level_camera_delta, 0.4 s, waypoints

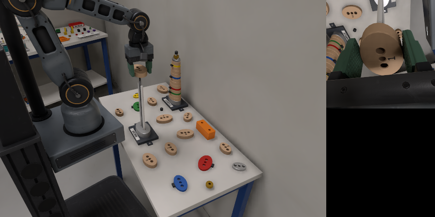R -89 394 846, 0 100 0, -91 0 -42, 58. Base. Camera 723, 0 56 83, 100 0 0

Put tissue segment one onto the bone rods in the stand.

R502508498500499500495 B500500500
